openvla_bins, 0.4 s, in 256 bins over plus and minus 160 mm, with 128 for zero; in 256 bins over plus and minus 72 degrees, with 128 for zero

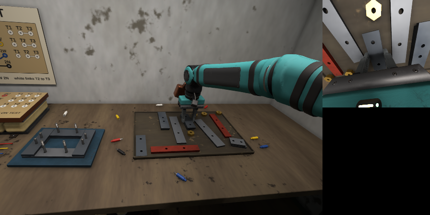R 130 58 816, -7 87 49, -98 3 -19, 40. Camera 465, 7 -87 -48

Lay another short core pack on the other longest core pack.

128 124 126 127 128 128 68
